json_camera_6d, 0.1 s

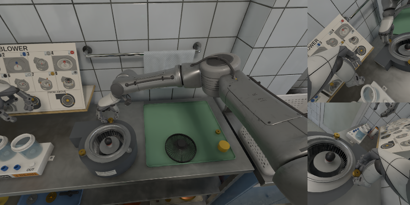R -212 79 709, 0 72 69, -99 11 -12, 30, tips 15 27 134, 26 74 135, 7 74 135, -11 43 71. L -476 37 518, 0 73 69, -25 67 -70, 40, tips 14 -22 134, 25 -79 135, 7 -79 135, -11 -43 71. Base. Camera 663, 0 -73 -69
{"right": {"position": [-0.212, 0.079, 0.709], "rotation": [0.161, 0.681, -0.714, -0.987, 0.109, -0.119], "gripper": 0.030, "thumb": [0.015, 0.027, 0.134], "index": [0.026, 0.074, 0.135], "middle": [0.007, 0.074, 0.135], "ring": [-0.011, 0.043, 0.071]}, "left": {"position": [-0.476, 0.037, 0.518], "rotation": [0.967, 0.177, -0.183, -0.255, 0.666, -0.702], "gripper": 0.040, "thumb": [0.014, -0.022, 0.134], "index": [0.025, -0.079, 0.135], "middle": [0.007, -0.079, 0.135], "ring": [-0.011, -0.043, 0.071]}, "base": [0.000, 0.000, 0.000]}

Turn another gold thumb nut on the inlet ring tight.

{"right": {"position": [-0.212, 0.080, 0.711], "rotation": [0.481, 0.603, -0.636, -0.877, 0.335, -0.345], "gripper": 0.023, "thumb": [0.016, 0.032, 0.134], "index": [0.026, 0.069, 0.135], "middle": [0.007, 0.069, 0.135], "ring": [-0.011, 0.044, 0.071]}, "left": {"position": [-0.476, 0.037, 0.518], "rotation": [0.967, 0.176, -0.184, -0.255, 0.665, -0.702], "gripper": 0.041, "thumb": [0.014, -0.022, 0.134], "index": [0.025, -0.079, 0.135], "middle": [0.007, -0.079, 0.135], "ring": [-0.011, -0.044, 0.071]}, "base": [0.000, 0.000, 0.000]}
